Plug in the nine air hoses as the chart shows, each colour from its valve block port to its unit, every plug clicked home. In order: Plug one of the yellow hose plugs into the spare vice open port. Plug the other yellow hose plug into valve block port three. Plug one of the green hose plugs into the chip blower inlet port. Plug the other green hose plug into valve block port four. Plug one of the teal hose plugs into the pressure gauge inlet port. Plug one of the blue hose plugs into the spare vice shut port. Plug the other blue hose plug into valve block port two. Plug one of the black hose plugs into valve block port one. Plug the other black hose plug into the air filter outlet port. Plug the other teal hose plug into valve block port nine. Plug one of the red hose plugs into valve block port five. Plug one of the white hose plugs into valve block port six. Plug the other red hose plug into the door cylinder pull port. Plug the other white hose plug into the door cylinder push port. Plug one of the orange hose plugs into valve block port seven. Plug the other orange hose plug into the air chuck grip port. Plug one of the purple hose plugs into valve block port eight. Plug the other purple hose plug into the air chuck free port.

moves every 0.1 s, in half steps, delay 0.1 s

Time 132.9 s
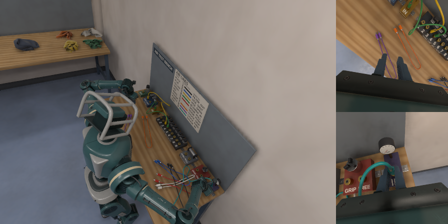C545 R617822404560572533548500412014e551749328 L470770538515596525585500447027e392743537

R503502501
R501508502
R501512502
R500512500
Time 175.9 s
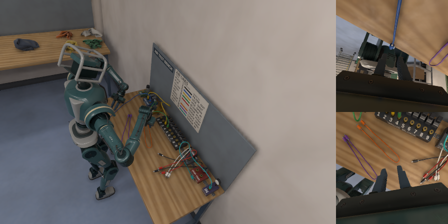C545 R504774484512595530593500463027e473741399 L425821564463571440585500448027e389753637

R532484400496488502500e432476469
R525488419498488501500 L500500500
R517492440498492501500
R508498468
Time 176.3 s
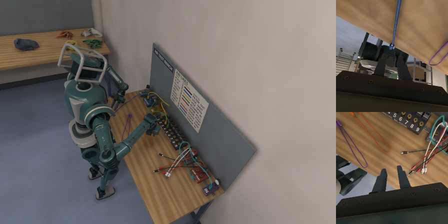C545 R510770463509595530596500471027e458735392 L425821564463571440585500448027e389753637

R502500490497498499500
hold
hold
L487510482500502500500
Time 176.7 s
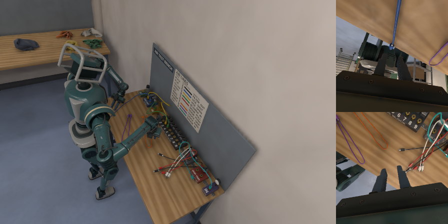C545 R511770459508596528596500473027e456734391 L425821564463571440585500448027e389753637

L474522461500504500500e515508495
L467530449500504500500
L467536451500506500500
L471542458498506501500
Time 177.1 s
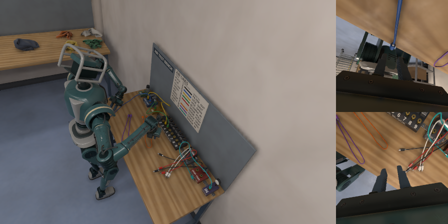C545 R511770459508596528596500473027e456734391 L421825557462571441584500446027e392755636

L480544470500504500500
L488540483500502500500
L498532495
L500524500
